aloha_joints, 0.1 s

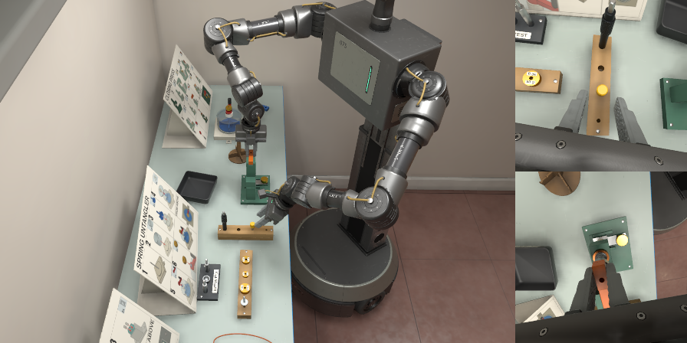R joints 89 22 -115 114 -67 -11 123, 428 -159 184, 0 0 -100, -85 53 0, 16. L joints 59 29 -95 98 -31 -39 91, 534 75 102, 44 -37 -82, -65 -76 0, 39. Torso joints 856. Base. Camera 1102 979 1404, -37 -60 -71, -85 52 1
[1.023, 0.505, -1.663, 1.714, -0.540, -0.675, 1.594, 0.35, 1.559, 0.375, -2.010, 1.998, -1.166, -0.192, 2.144, 0.14, 0.856, 0.000, 0.000, 0.000]

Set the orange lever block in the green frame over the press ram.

[1.023, 0.505, -1.664, 1.714, -0.539, -0.675, 1.594, 0.35, 1.558, 0.376, -2.010, 1.998, -1.165, -0.192, 2.143, 0.25, 0.856, 0.000, 0.000, 0.000]
